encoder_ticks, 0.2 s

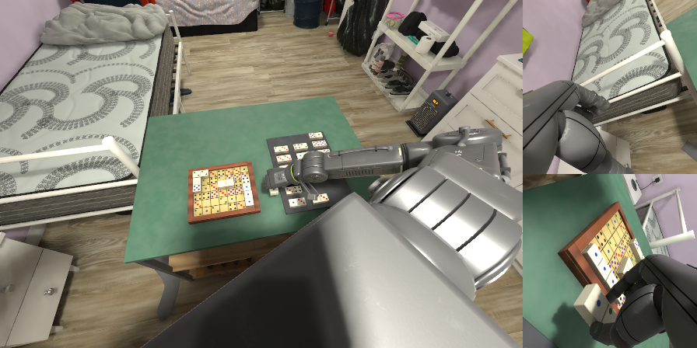R joints -4 73 -40 119 40 -23 -20, 376 -276 798, 33 -17 -93, 43 90 -1, 14, tips 13 21 104, 12 58 105, 6 38 53, -9 35 47, -18 35 43. L joints -55 89 75 125 80 -76 36, 434 364 1134, 0 0 -100, -100 0 0, 81, tips 13 10 103, 18 -89 104, 3 -90 105, -11 -90 102, -24 -88 86. Torso joints 759. Base. Head -35 57. Camera 110 -40 1416, 45 -31 -84, -57 -82 0
2007,2879,1597,3399,2504,1788,1824,14,13,21,104,12,58,105,6,38,53,-9,35,47,-18,35,43,1419,3062,2897,3474,2954,1187,2455,81,13,10,103,18,-89,104,3,-90,105,-11,-90,102,-24,-88,86,759,0,0,2048,1653,2695

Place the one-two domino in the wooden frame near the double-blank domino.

2269,2849,1386,3318,2979,1744,1249,0,14,32,101,14,46,102,6,38,53,-9,34,48,-18,34,43,1419,3061,2897,3474,2955,1187,2454,81,13,10,103,18,-89,104,3,-90,105,-11,-90,102,-24,-88,86,759,0,0,2048,1654,2695
